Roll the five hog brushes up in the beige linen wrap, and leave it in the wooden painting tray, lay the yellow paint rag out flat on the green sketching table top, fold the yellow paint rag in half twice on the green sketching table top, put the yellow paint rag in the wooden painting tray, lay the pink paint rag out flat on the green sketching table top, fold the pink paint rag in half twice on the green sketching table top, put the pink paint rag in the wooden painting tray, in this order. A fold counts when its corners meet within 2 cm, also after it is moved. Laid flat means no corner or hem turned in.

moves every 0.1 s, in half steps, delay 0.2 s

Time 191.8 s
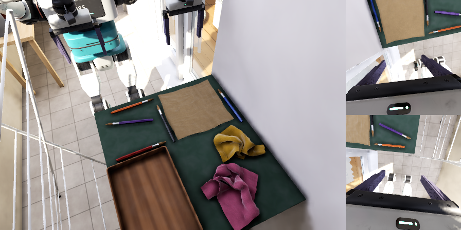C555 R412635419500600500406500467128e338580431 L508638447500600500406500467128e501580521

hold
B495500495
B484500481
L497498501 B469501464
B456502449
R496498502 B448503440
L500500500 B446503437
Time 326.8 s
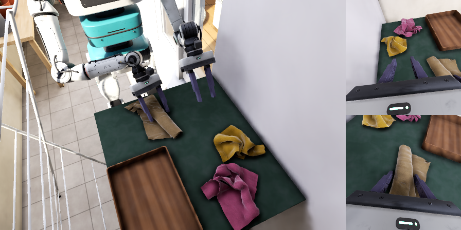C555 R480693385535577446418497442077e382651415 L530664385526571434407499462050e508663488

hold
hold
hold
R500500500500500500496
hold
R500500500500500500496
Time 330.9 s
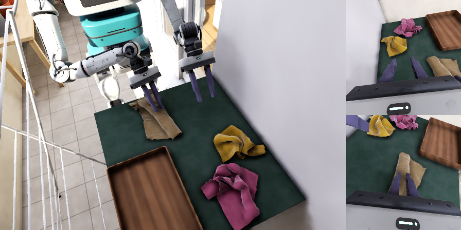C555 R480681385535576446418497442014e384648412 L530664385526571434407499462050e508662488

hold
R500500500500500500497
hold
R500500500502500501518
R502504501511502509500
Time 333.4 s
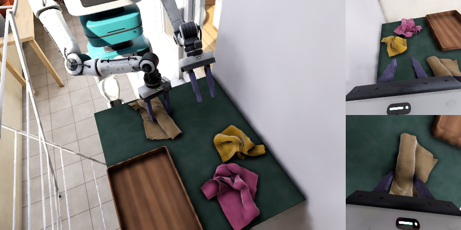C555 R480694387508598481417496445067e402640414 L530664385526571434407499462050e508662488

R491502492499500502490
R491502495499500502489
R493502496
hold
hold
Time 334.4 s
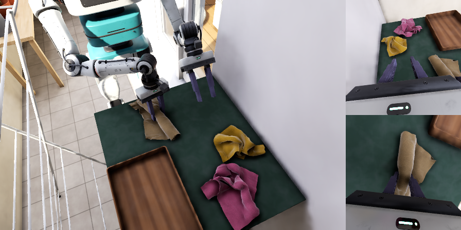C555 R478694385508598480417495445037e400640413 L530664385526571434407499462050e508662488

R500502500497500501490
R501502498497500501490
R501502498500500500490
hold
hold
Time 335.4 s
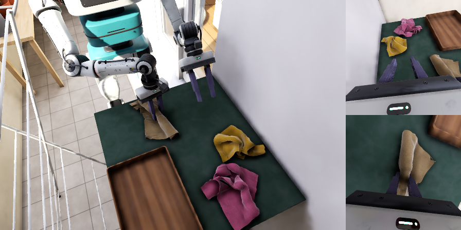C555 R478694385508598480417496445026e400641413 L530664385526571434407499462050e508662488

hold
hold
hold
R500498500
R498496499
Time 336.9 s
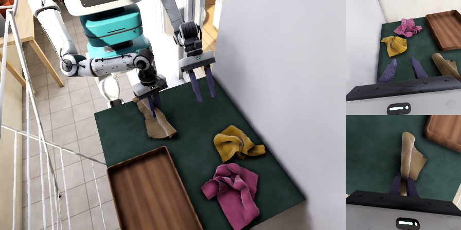C555 R476688385508598480417496445016e399639411 L530664385526571434407499462050e508662488

R496490500500500500492
R500496500500500500493
R502498501500500500493
R500500500500500500493
R500500500
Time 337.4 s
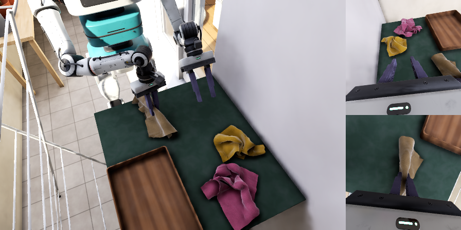C555 R475684384508598480417495445014e398638410 L530664385526571434407499462050e508662488

hold
hold
hold
hold
hold
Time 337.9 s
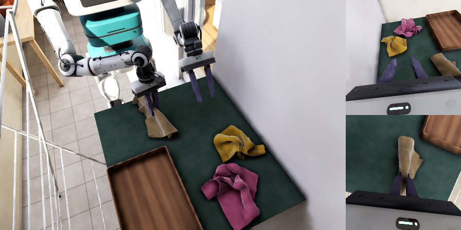C555 R475685384508598480417495445014e398638410 L530664385526571434407499462050e508662488

hold
hold
hold
hold
hold
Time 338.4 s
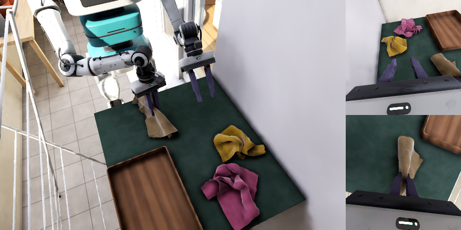C555 R475684384508598480417495445014e398638410 L530664385526571434407499462050e508662488

hold
hold
hold
hold
hold
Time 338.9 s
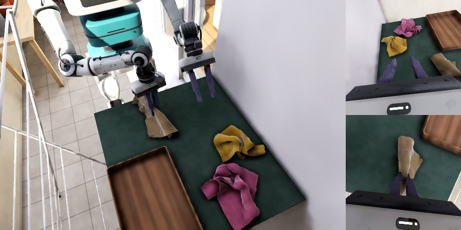C555 R475685384508598480417495445014e398638410 L530664385526571434407499462050e508662488

R501492498500496500500
R501486498500492500500
R500482496500490500500
R500480496500490500500
R502478497500492500500
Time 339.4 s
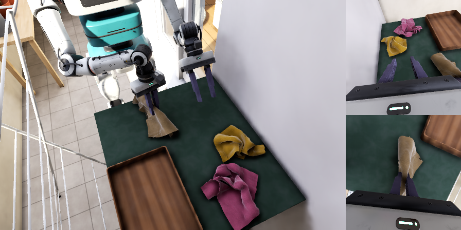C555 R475683384508598480419495442014e398637409 L530664385526571434407499462050e508662488

R501480498500492500500
R501482498500490500500
R500486496500492500500
R501492498500496500500
R500498500500498500500
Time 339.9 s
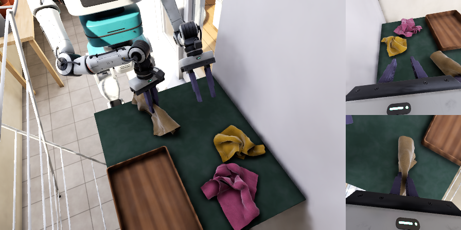C555 R476678383510598481424495435014e398634408 L530664385526571434407499462050e508662488

hold
hold
hold
R505498496500488500500
R510496494500474500500
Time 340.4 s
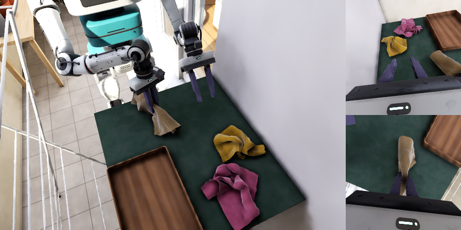C555 R476677383510598481425495434014e398634407 L530664385526571434407499462050e508662488

R511494493500470500500
R512494491500470500500
R513492489500470500500
R515492490500470500500
R515494490498470499500
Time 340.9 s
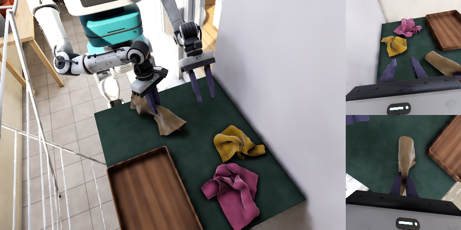C555 R478676381514598484443495418014e398632406 L530664385526571434407499462050e508662488

R515496490498470499500
R512496491500470500500
R512496491500470500500
R514498492498470499500
R513500494498472499500
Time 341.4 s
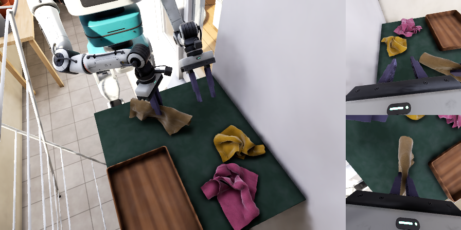C555 R482675378518598489469495405014e400628404 L530664385526571434407499462050e508662488

R513500494498472499500
R511500493498472499500
R511500493500472500500
R513500494500472500500
R513500494498470499500
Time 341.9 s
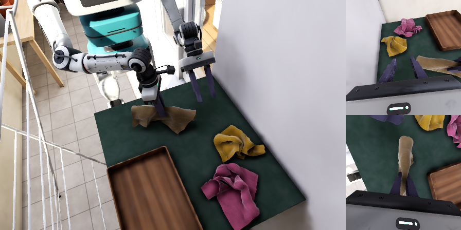C555 R486675376521598494496494400014e401625404 L530664385526571434407499462050e508662488

R513502494498470499500
R509504493497472501500
R508502495497472501500
R505502499498472499500
R504504500498474499500
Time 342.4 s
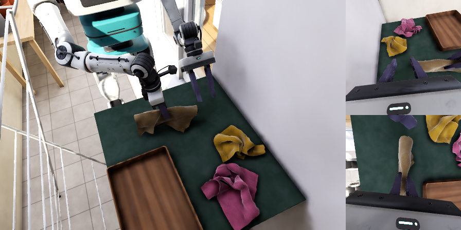C555 R489676374522598498523493403014e405621404 L530664385526571434407499462050e508662488

R500510504497484498500
R496514511492494498500
R490522520490500497500
R490526529493500496500
R489530531495500497500
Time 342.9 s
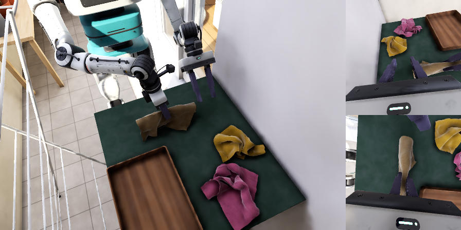C555 R489678376524597497538488408014e404622404 L530664385526571434407499462050e508662488

R489528531492500498500
R491524527482500494500e462530498
R492518521474500489500
R493514516472500488500
R494516515476498490500
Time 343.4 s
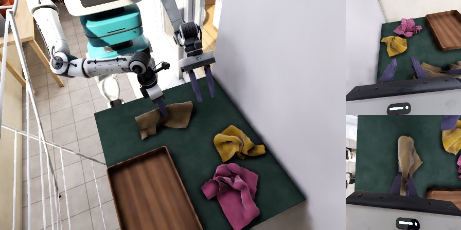C555 R486685383527596488537478410014e395632404 L530664385526571434407499462050e508663488

R498510508485498494500
R501502503495500497500
R500500500
hold
hold
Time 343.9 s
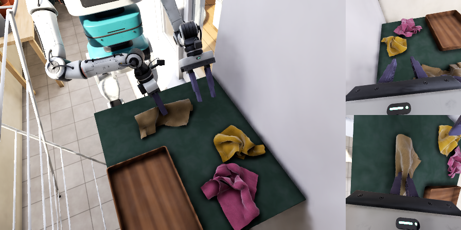C555 R485687386535589471535459416014e387638405 L530664385526571434407499462050e508663488

hold
hold
R500500500500500500510
hold
R500500500500500500504
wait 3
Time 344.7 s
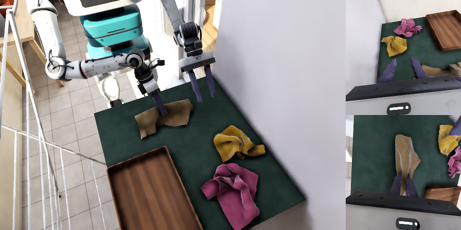C555 R485688386535589471535459416014e388638405 L530664385526571434407499462050e508663488

hold
hold
R500500500500500500504
hold
hold
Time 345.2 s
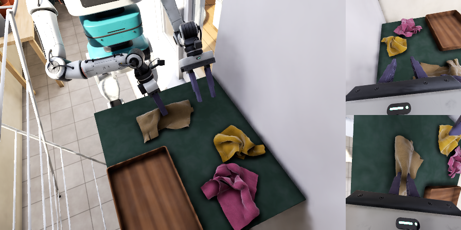C555 R485688386535589471535459416018e388638405 L530664385526571434407499462050e508663488

hold
hold
hold
R500500500500500500504
hold
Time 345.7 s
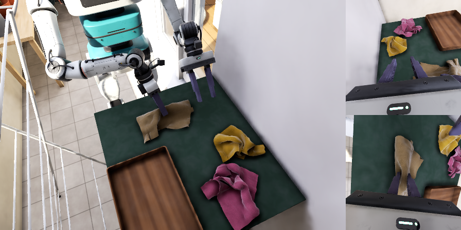C555 R485688386535589471535459416022e388638405 L530664385526571434407499462050e508663488

R500500500500500500503
hold
R500498500500500500504
R496494502
R495486504
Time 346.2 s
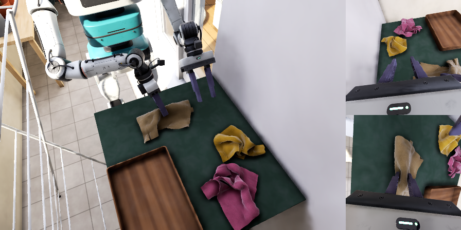C555 R485688386535589471535459416029e388638405 L530664385526571434407499462050e508663488

R492480505
R490472508
R487466511
R486462512500500500503
R486462512
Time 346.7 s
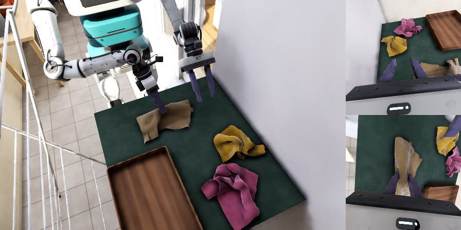C555 R484683387535589471535459416033e386637404 L530664385526571434407499462050e508663488

R487468511
R494484506
R499496502
hold
hold
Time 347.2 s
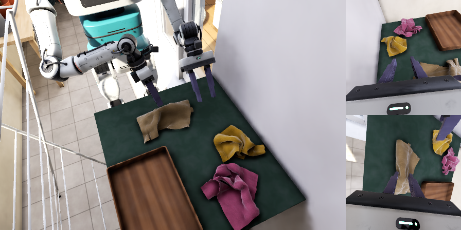C555 R480675390535589471535459416036e385635402 L530664385526571434407499462050e508663488

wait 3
Re507526520
Re514548539
Re517552545
Re519548546
Re520542544
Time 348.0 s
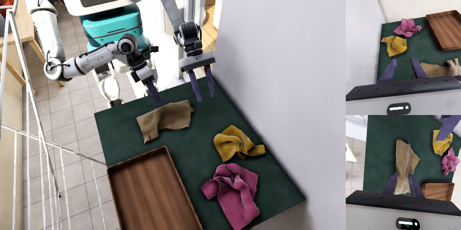C555 R480675390535589472535460415036e386640406 L530664385526571434407499462050e508662488

hold
Re506508510
hold
hold
L500500500501502498500
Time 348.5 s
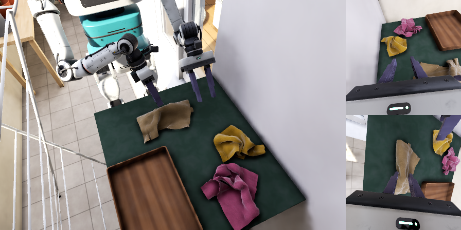C555 R480675390535589471535459416036e390648415 L530664385526571434407499462050e508663488

L497504498508510495500
L493506496514520492497
L491508495517524491500
L492506493517526491500
L490508494518526490500
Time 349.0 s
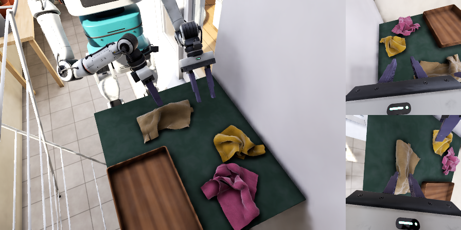C555 R480675390535589471535459416036e390648415 L529664385524573436405505469050e510661487

L488508493518524490497
L491508492518524490500
L491508492517524491500
L489508491517524491500
L489508491515526490500
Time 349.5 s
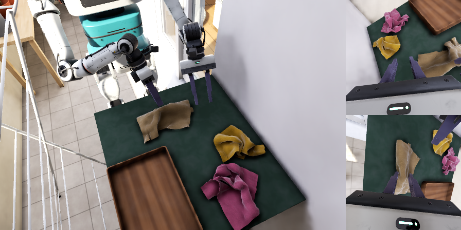C555 R480675390535589471535459416036e390648415 L526666383517581445402517494044e516655481

L488510493516526489500
L490510494518524490496
L489508491517524491500
L489510491517524491500
L486512492515526495500
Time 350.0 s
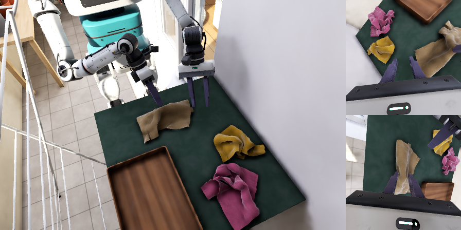C555 R480675390535589471535459416036e390648415 L523669381513588455406525521044e519649475

L485514491512526500500
L483516490512526503500
R498500496 L483516490512526503500
R489502475507500504500 L483518490512524503500
R480504451516500507500 L483520490512524500497
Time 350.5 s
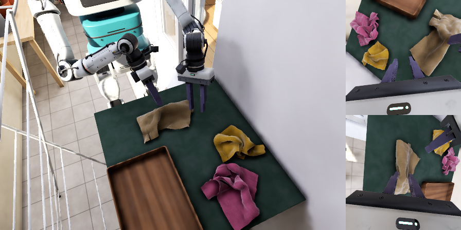C555 R480675390535589471535459416036e390648415 L520672378506593465415523547040e520644468

R473504435520502510500 L481522489512526500500
R470504429520502510500 L480524490512526503500
R472506430518500508500 L482522492512526503500
R474508434518500508500 L483522490512526503496
R480512439515500509500 L483522490512524503500
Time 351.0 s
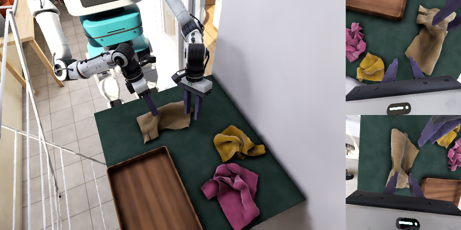C555 R475676377528594484537473411036e390642410 L514678375497597476429515568040e518639462

R487520448514500508500 L484520493511524502500
R488530453515500506500 L485518494512526500500
R489534456515500506500 L485518494513526501500
R490534462515502506500 L488516493513524501500
R493530473513502505500 L491512495511522502500
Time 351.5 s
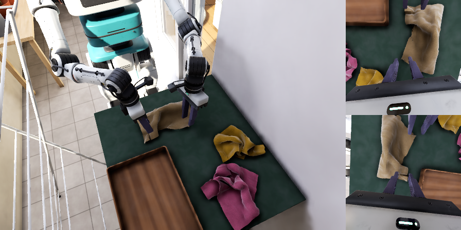C555 R470680362521598500539492408036e396631404 L510684373491599489447505585036e514632454

R495518485507500504500 L497506498506514501500
R497506493
L500498500
hold
hold
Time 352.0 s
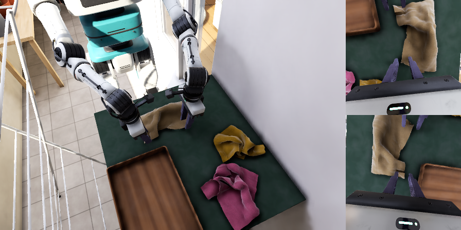C555 R468686355517598509539502408036e405619403 L508687372489599499462496592036e509625447

hold
R500508500 L500508500
R500518500 L500518500
R502524501502500501500 L500524500
R502524501 L500526500
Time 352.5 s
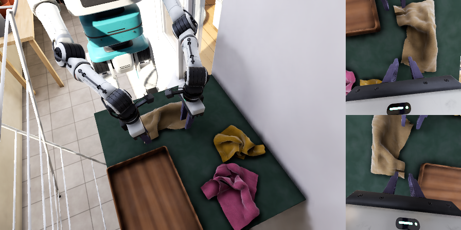C555 R468687355517598509538502408036e405620404 L508687372489599499461497592036e509625447

R502522501 L500526500
R502524501 L500522500
R500518500 L500518500
R501512498498500499494 L499512502500502500494
R500506500 L499506502
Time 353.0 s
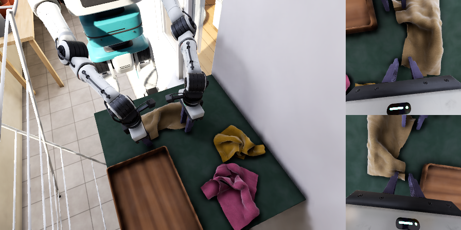C555 R468693356516598510538503408036e408619405 L508694372489599499461497592036e507626447

R499506502 L499506502500500500500
R498506503 L497506505
R496506507 L496506507500500500494
R496506507502502501494 L498506508
R496506507 L498506508502500501494
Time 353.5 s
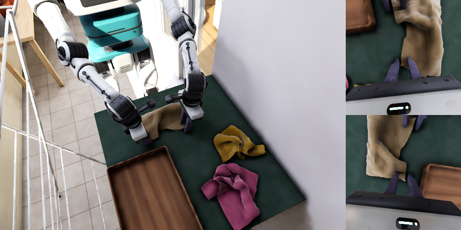C555 R469694356517598509539502408030e407620405 L508695372489599499462497592030e507627448

R496506507500500500494 L498506508
R496506507 L498506508500500500494
R497506505500500500494
L500506504
R497506501
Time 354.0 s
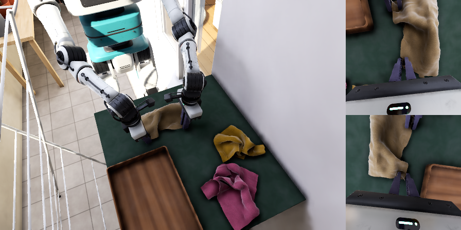C555 R468694358517598509538502408018e404625405 L507695374490599499462497592012e508630450

hold
hold
R497506501502500501496 L501506503502500501496
hold
R498506499500500500497
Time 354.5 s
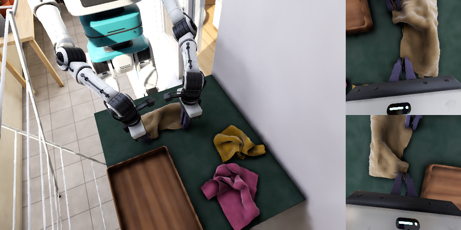C555 R468694358517598509538502408012e403625405 L507695374490599498462497593012e509630450

hold
hold
L502506501500498500497
R498506499502500501497
L501506503
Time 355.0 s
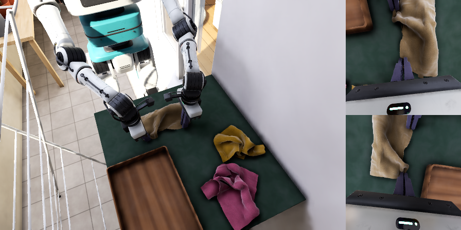C555 R468694358517598509538502408002e403625405 L507695375489599499462497593006e509630450

hold
R498506499499500502504
L501506503502500501504
hold
hold
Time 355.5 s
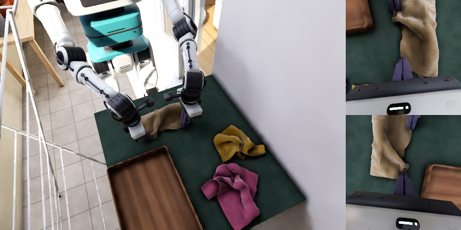C555 R468694358517598510538503408002e404625405 L507695375489599498461497592002e509630450

hold
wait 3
R499494502494502499500 L503494502498500496500
R498484503489502498500 L504482505492500493500
R496474507487500499500 L503470507489500491500
R496468507487500499500 L502466508488500493500
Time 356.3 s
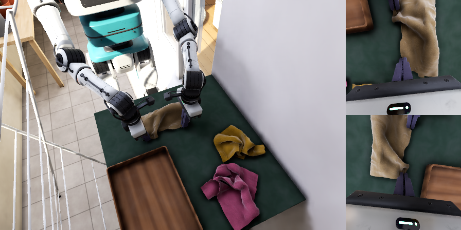C555 R468693358517598506538499407002e402627405 L507694375491600497462499592002e509631451

R497472505487500499500 L503470507490500494500
R498478503488500500500 L505476503492500493500
R499488502 L503486502496500495500
L500496500498500499500
R500500500500500500500 L500500500
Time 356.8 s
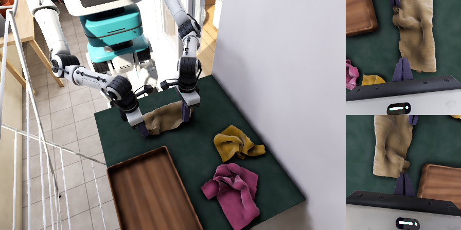C555 R467686360518598494538488408002e394634405 L508686376498599487462511592002e515636457

hold
R500500500
hold
R502496501496500500500 L502496501497500498500
R499486506489500498500 L502486508490500494500
R493478512483500497500 L505476515486500489500
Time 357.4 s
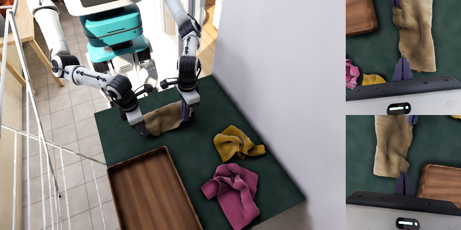C555 R467686360518598494538488408002e394634405 L508686376498599487462511592002e515637458

R491472515481502496500 L507470520484498488500
R490470517480502498500 L506468522486498489500
R490468520480500498500 L506466525486498489500
R491470523481500496500 L505468526486498489500
R489472522481502496500 L504470525484500488500
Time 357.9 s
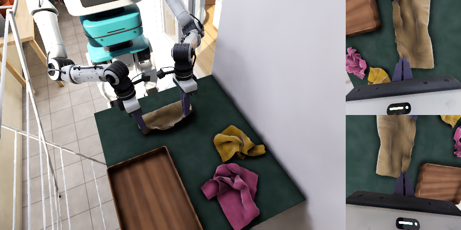C555 R465681362520596481536475410002e387640406 L509680380506597476463525589002e520642466

R489476522482502499500 L503474527485500491500
R488478523482502499500 L503478530486498492500
R488480528485502498500 L499480532486498492500
R486484531485502498500 L497482536486498492500
R488484532485502498500 L496484537486500492500
